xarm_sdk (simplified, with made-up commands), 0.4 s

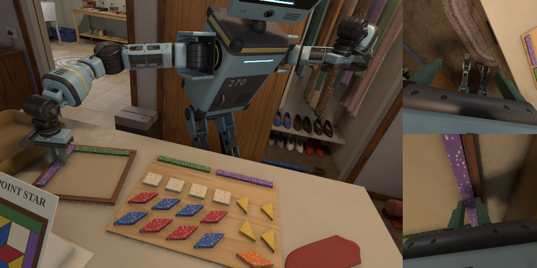R 86 -794 809, -6 4 -100, -53 -85 0, 23. L 406 149 1112, 0 0 -100, 0 -100 0, 110. Base. Camera 859 -741 1362, -69 49 -53, 52 85 11
right.set_servo_cartesian([86.4, -794.2, 809.5, 179.9, 4.0, -31.9])
right.set_gripper_position(177)
left.set_servo_cartesian([406.3, 148.7, 1111.7, 179.8, -0.1, 0.1])
left.set_gripper_position(850)
base.move(0.0, 0.0, 0.0)

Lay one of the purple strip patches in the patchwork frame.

right.set_servo_cartesian([86.5, -794.1, 809.9, 179.8, 4.1, -31.9])
right.set_gripper_position(293)
left.set_servo_cartesian([406.4, 148.8, 1111.7, 179.8, -0.1, 0.0])
